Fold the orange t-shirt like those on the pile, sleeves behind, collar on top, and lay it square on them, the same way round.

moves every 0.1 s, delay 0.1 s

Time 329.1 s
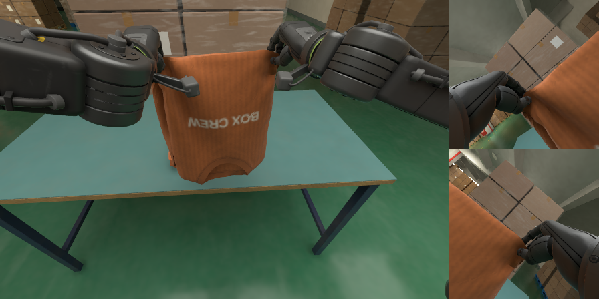C542 R527531358481567572483426565001t514537602i518552607m499549607r489541603l477541592e609544295 L469531348491567574508574433000t517460601i516447606m504452604r489457602l477456592e414494262 E490542

hold
hold
hold
hold
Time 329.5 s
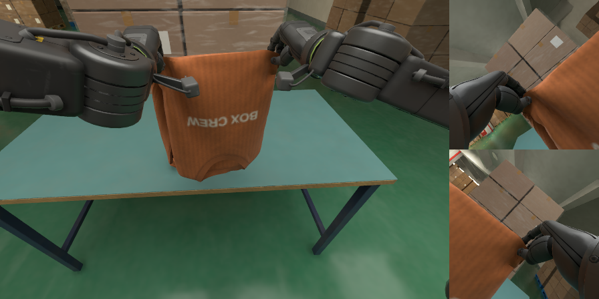C543 R527531357481567572483426565001t514537602i518552607m500549607r489541603l477541592e609544294 L469531348491567574508574433000t517460601i516447606m504452604r489457602l477456592e414494261 E490542

E508500
E525500
E540500
E541500
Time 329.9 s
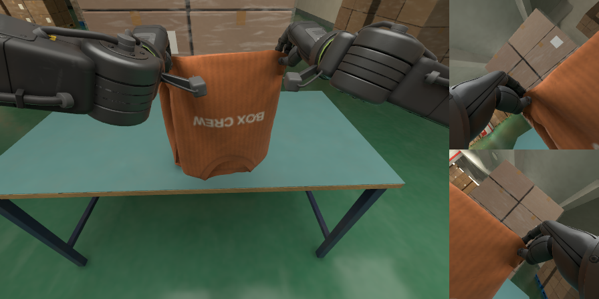C543 R533531356485567573486426565001t514537602i518552607m500549607r489541603l477541592e612544288 L476531349495567574505574433000t517460601i516447606m504452604r489457602l477456592e416494265 E493542

hold
hold
hold
hold
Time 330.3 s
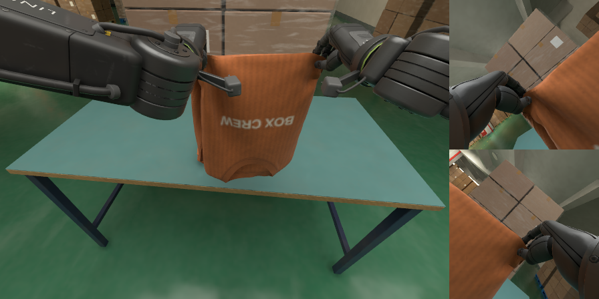C543 R548531351494567574494426567001t514537602i518552607m500549607r489541603l477541592e618544275 L490531351504567574497574433000t517460601i516447606m504452604r489457602l477456592e421494275 E500542

hold
hold
hold
hold
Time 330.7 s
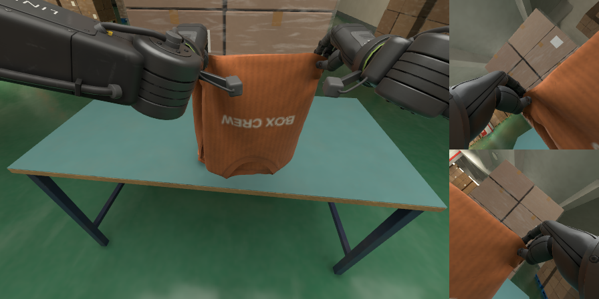C543 R548531351494567574494426567001t514537602i518552607m500549607r489541603l477541592e618544275 L490531351504567574497574433000t517460601i516447606m504452604r489457602l477456592e421494275 E500542

hold
hold
hold
hold
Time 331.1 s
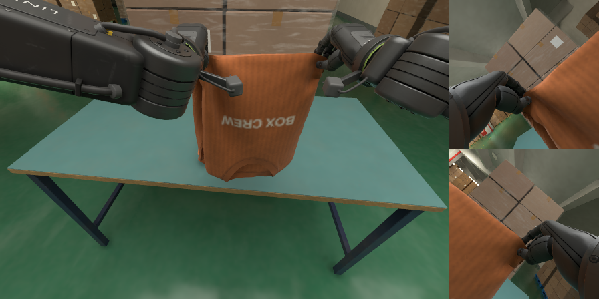C543 R548531351494567574494426567001t514537602i518552607m500549607r489541603l477541592e618544275 L490531351504567574497574433000t517460601i516447606m504452604r489457602l477456592e421494275 E500542

hold
hold
hold
hold
hold
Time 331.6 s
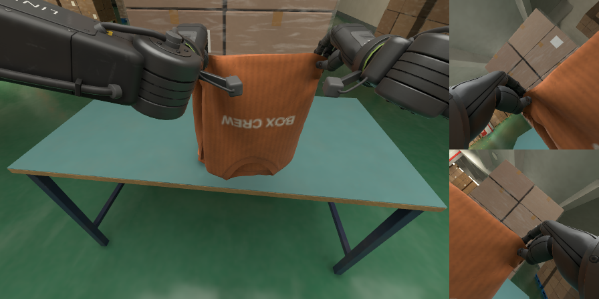C543 R548531351494567574494426567001t514537602i518552607m500549607r489541603l477541592e618544275 L490531351504567574497574433000t517460601i516447606m504452604r489457602l477456592e421494275 E500542

hold
hold
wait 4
R497503496498501500500 L497503496498500500500
R494508492496501500500 L494508493496500500500
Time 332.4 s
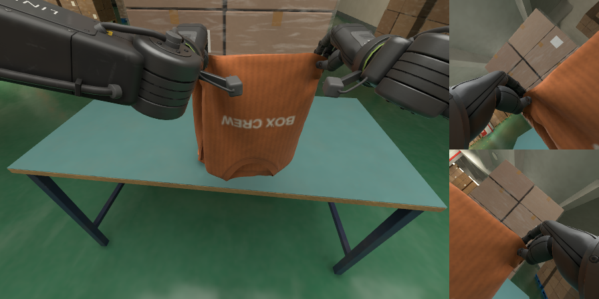C543 R548531351494567574494426567001t514537602i518552607m500549607r489541603l477541592e618544275 L490531351504567574497574433000t517460601i516447606m504452604r489457602l477456592e421494275 E500542

R490514488493502500500 L491514490493501501500
R488518485490503499500e495493507 L488519488491501501500
R488522484488503499500e494489506 L488522487489501501500
R489523486488503499500e494486505 L489524488488501501500
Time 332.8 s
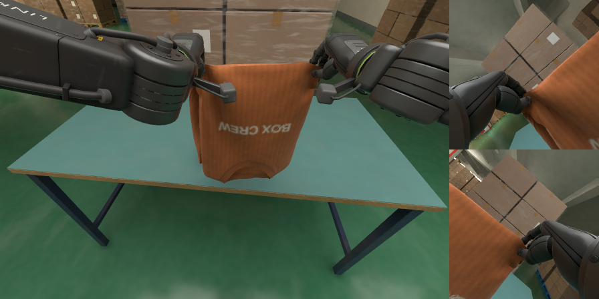C543 R546535348495572569495431572001t514537603i518552607m500549607r489541603l477541592e617543276 L488535349504572569496569428000t517460601i516447606m504452604r489457602l477456592e418495275 E500542

R491525489488502500500e495490504 L491525490488501501500
R493525492488502500500e496489503 L493525493489501501500
R495526494489501500500e497491501 L494527494489501501500
R495526495489501499500m504486493e497490501 L495527495489500500500e494510509
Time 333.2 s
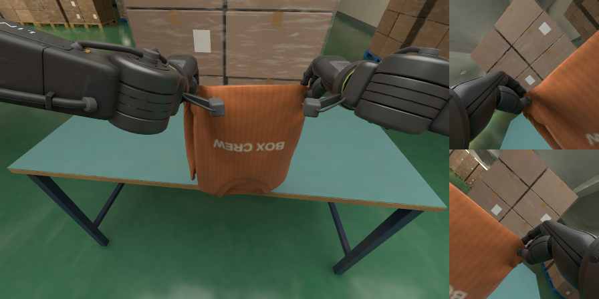C543 R543544344498581559497441581001t514537603i518552607m500549606r490540603l477541592e616539277 L485544345504581559494559419000t517460601i516447606m504452604r489457602l477456592e415496275 E500542

R495528495490500499500e497491501 L495527495489500500500e493515513
R495528495489500500500e497492501 L496528496490500501500e494516515
R496529496490500500500e497493501 L496529497490500501500e497513513
R497529497489500500500e497493502 L497530497490500501500e500510512
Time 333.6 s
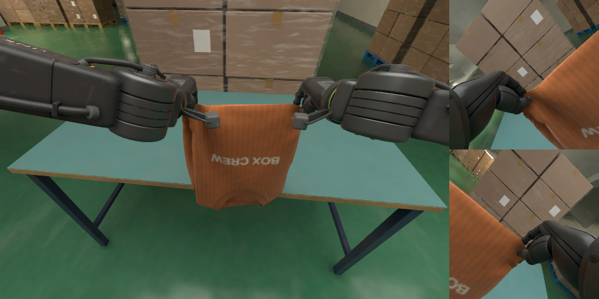C543 R541554342499588548497452588001t514536603i518552607m500548606r490540603l477541592e615536278 L483554344504588548494548412000t517460601i516448606m504452604r489457602l477456592e413501278 E500542

R498530498490500500500e496493502 L497530498490500501500e502509511
R498529498490500500500e496494503 L498530498490500501500
R499526498492500500500t504532480e495495503 L499526499491500500500
R499520499493500500500e496496503 L499520499493500500500
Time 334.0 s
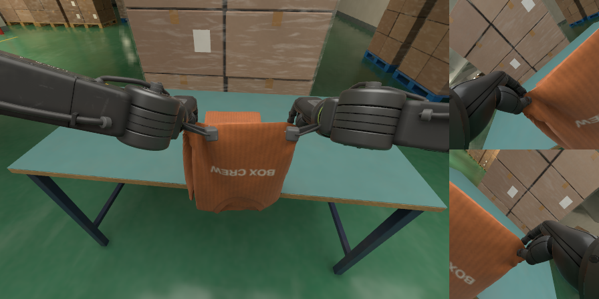C543 R541565342499593537497463593001t514536603i518551607m500548606r490540603l477541592e614534278 L482565343502593537493537407000t517460601i516448606m504453604r489457602l477456592e413504282 E500542

R500512499i498474488 L499512499
hold
hold
hold
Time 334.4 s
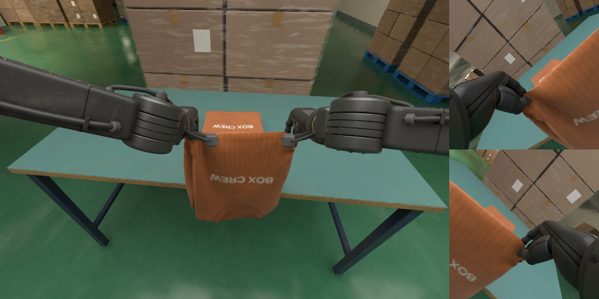C543 R540571341498595531497469595001t513536603i518551607m500548606r490540603l477541592e613533278 L482571343502595531493531405000t517460601i516448606m504453604r489457602l477456592e414506284 E500542

hold
hold
hold
hold
